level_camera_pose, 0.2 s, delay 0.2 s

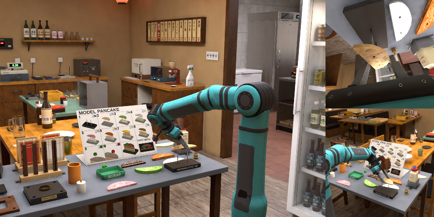R 103 525 1752, 56 76 33, -51 -1 86, 55. Base. Camera 645, 0 19 98, 100 -1 0
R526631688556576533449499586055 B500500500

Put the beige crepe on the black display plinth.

R526638688556576533449499586045
